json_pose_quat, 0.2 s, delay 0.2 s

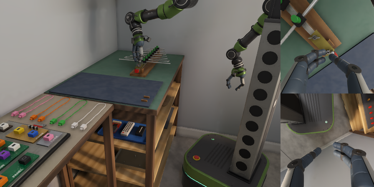R 103 -221 673, 12 0 -99, 99 0 12, 30, tips 0 -24 146, 12 23 147, -12 23 147. L 537 286 899, 1 0 -100, -92 40 -1, 7, tips 0 13 145, 12 -12 146, -12 -11 146. Base. Camera -285 1235 1260, 59 -69 -42, -76 -65 0
{"right": {"position": [0.103, -0.221, 0.673], "rotation": [0.042, 0.705, 0.707, 0.043], "gripper": 0.030, "thumb": [0.000, -0.024, 0.146], "index": [0.012, 0.023, 0.147], "middle": [-0.012, 0.023, 0.147]}, "left": {"position": [0.537, 0.286, 0.899], "rotation": [0.003, -0.547, 0.837, -0.004], "gripper": 0.007, "thumb": [0.000, 0.013, 0.145], "index": [0.012, -0.012, 0.146], "middle": [-0.012, -0.011, 0.146]}, "base": [0.000, 0.000, 0.000]}

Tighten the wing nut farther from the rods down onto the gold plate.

{"left": {"position": [0.537, 0.289, 0.900], "rotation": [0.002, -0.876, 0.483, -0.003], "thumb": [0.000, 0.012, 0.145], "index": [0.012, -0.011, 0.146], "middle": [-0.012, -0.012, 0.146]}}
